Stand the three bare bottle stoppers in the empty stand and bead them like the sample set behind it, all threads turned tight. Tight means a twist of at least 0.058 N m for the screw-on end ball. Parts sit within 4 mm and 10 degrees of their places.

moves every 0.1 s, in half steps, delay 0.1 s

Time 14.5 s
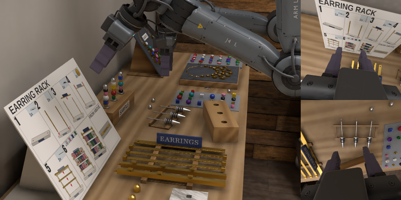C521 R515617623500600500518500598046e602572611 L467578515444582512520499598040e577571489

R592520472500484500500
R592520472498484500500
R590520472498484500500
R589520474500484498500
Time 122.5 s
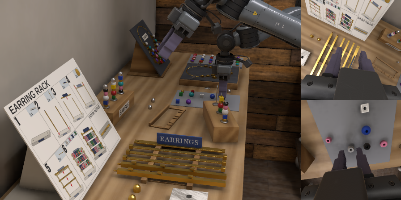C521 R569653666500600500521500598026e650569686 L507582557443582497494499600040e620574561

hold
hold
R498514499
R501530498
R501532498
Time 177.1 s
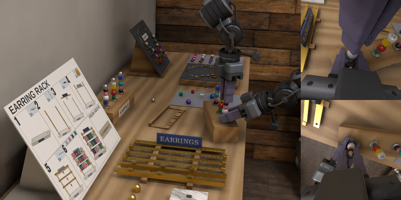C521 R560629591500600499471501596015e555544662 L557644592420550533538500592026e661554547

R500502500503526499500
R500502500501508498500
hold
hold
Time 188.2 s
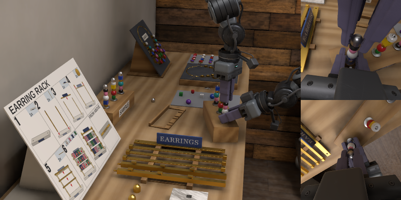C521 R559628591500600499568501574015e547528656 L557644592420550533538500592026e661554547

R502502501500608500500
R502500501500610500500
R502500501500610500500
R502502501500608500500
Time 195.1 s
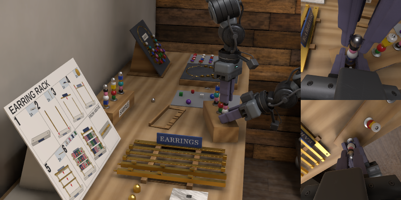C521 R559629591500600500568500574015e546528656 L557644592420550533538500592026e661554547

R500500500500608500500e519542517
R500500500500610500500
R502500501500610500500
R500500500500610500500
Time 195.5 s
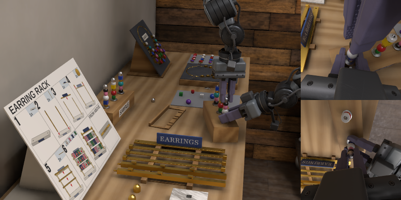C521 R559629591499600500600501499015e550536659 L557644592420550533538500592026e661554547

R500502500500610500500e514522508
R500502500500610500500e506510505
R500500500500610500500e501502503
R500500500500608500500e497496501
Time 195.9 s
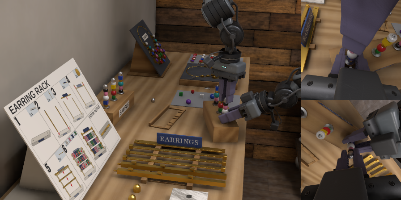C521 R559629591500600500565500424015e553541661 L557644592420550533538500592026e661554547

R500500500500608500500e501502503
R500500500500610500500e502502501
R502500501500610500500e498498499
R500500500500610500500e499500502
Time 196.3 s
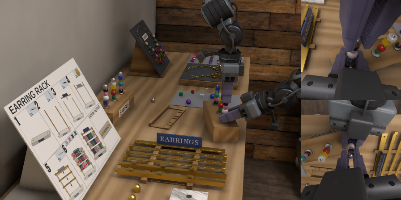C521 R559629591500600500487500401015e553541661 L557644592420550533538500592026e661554547

R500500500500610500500e500500500
R500502500500610500500e498496499
R500502500500610500500e504504502
R500502500500610500500e503504503
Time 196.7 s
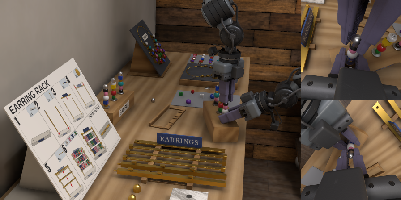C521 R559629591500600500417500444015e553541661 L557644592420550533538500592026e661554547

R502502501500610500500e499500502
R502502501500610500500e499500502
R500502500500610500500e499500502
R500502500500610500500e502502501
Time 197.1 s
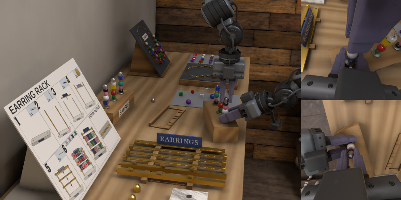C521 R559629591500600500403500525015e553541661 L557644592420550533538500592026e661554547

R500502500500610500500e505506502
R500502500500610500500
R500502500500604500500
R502502501500582500500
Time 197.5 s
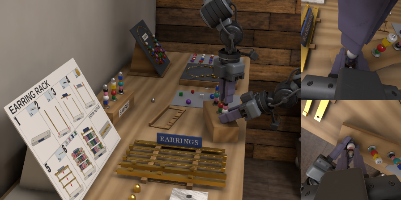C521 R559629591500600500454500589015e555543661 L557644592420550533538500592026e661554547

R501502503500554500510
R502502501500528500509
hold
hold
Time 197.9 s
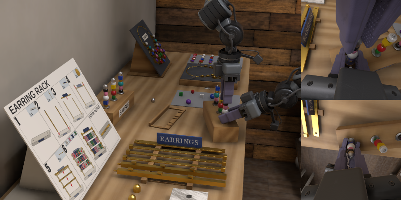C521 R559629591500600500488500599025e558547662 L557644592420550533538500592026e661554547

R500500500500490500500
R500500500500452500500e484482497
R500498500500412500500
R497498501500394500500
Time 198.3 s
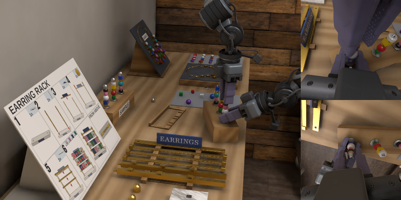C521 R559629591500600500464500593024e557546662 L557644592420550533538500592026e661554547

R500500500501390498500
R500500500501390498500
R500500500500392500500
R499498502500390500500e479462488
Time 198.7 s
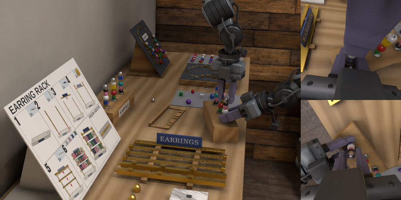C521 R559629591500600500406500535024e552539660 L557644592420550533538500592026e661554547

R500498500500390500500
R500500500500390500500
R502500501500390500500
R499500502500390500500e491478491
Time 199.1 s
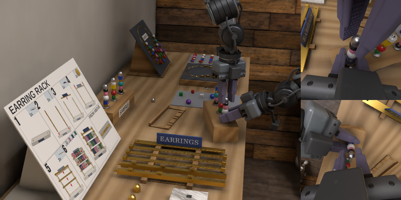C521 R559629591500600500412500453024e548531657 L557644592420550533538500592026e661554547

R500500500500390500500e497496501
R500500500500392500500e500500500
R500500500500392500500e499496497
R500500500500390500500e498498499
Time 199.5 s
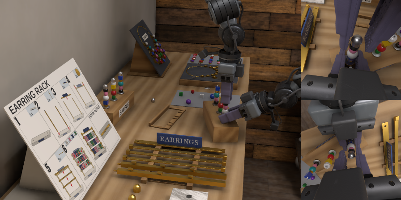C521 R559629591500600500477500403024e547529656 L557644592420550533538500592026e661554547

R500500500500390500500e501504503
R500500500500390500500e502502501
R500500500500390500500e499496497
R500500500500390500500e498498499
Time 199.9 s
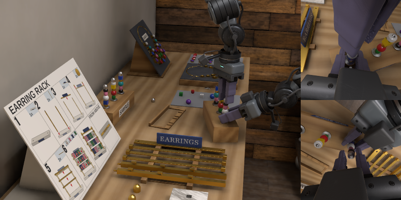C521 R559629591500600500558500418024e547529656 L557644592420550533538500592026e661554547

R500500500500390500500e501504503
R499500502500390500500e501502503
R500500500500390500500e499500502
R500500500500390500500e500500500
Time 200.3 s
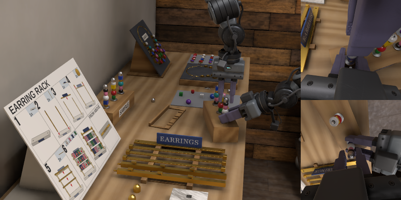C521 R559629591500600500599500489024e547528656 L557644592420550533538500592026e661554547

R502500501500390500500e500502500
R500500500500390500500e500500500
R500500500500396500500e499496497
R500500500500420500500
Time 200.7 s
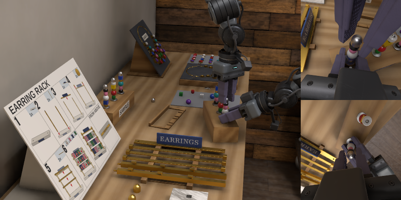C521 R559629591500600500574500567024e547529656 L557644592420550533538500592026e661554547

R500500500500446500476
R499500502500472500500
hold
hold
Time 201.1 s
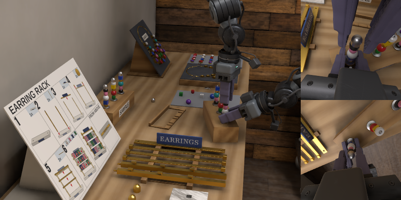C521 R559629591500600500547500588024e546526655 L557644592420550533538500592026e661554547

hold
hold
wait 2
R500500500500548500500
R500500500500596500500
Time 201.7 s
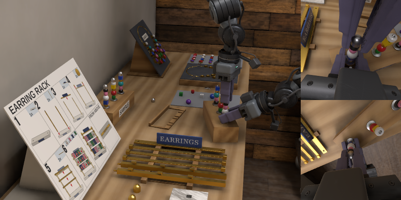C521 R559629591500600500547500588015e546526655 L557644592420550533538500592026e661554547

R499500502500612500500
R499500502500612500500
R500500500500612500500
R500500500500612500500
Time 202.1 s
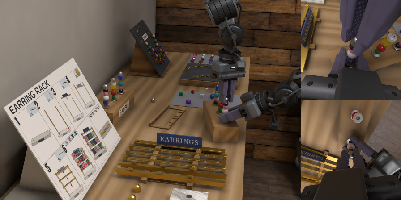C521 R559629591500600500596500528015e549533658 L557644592420550533538500592026e661554547

R500500500500612500500e523540512
R502500501500614500500
R502500501500614500500e511516505
R499500502500612500500e498496499
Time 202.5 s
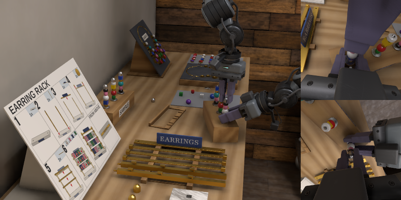C521 R559629591499600500583500444015e554542661 L557644592420550533538500592026e661554547

R500500500501612498500e496494498
R500500500501612498500e501500498
R502500501500612500500e500500500
R502500501500614500500e498498499
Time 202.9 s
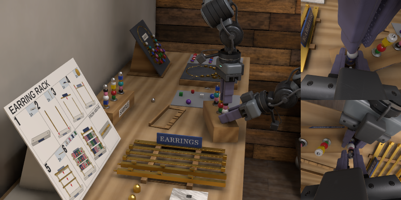C521 R559629591500600500512500401015e554542661 L557644592420550533538500592026e661554547

R500500500500614500500e500500500
R500500500500612500500e501500498
R500500500500612500500e498498499
R500500500501612498500e504504502
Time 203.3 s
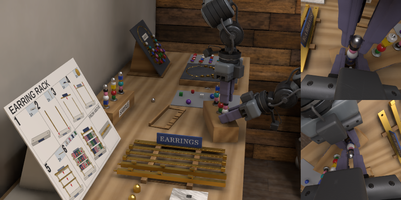C521 R559629591500600500432500427015e553542661 L557644592420550533538500592026e661554547

R500500500501614498500e504504500
R500502500500614500500e500500500
R502502501500612500500e500502500
R500500500500610500500e500500500
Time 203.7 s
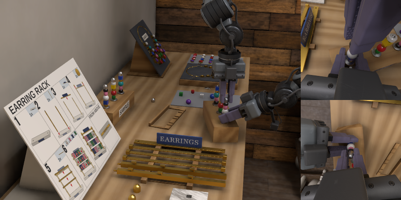C521 R559629591500600500400500505015e554542661 L557644592420550533538500592026e661554547

R500500500500604500500e502502501
R500502500500594500500e502502501
R500502500500580500500
R500500500500570500500
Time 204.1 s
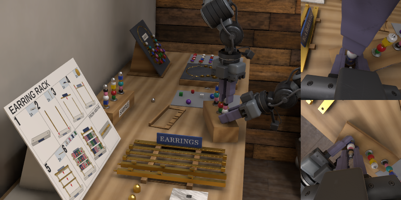C521 R559629591500600500433500575015e554542661 L557644592420550533538500592026e661554547

R500500500500560500500
R500500500500550500500
R500500500500540500500
R500502500500530500500
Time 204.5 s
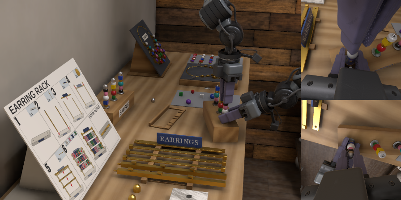C521 R559629591500600500474500597015e557546662 L557644592420550533539500592026e661554547

R500502500500516500500
hold
hold
R502500501500500500510
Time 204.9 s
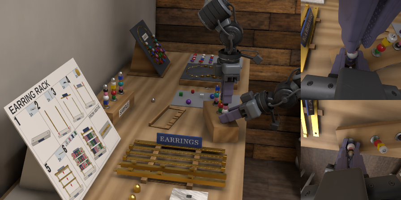C521 R559629591500600500488500599015e558547662 L557644592420550533538500592026e661554547

R502500501500500500509
hold
hold
hold
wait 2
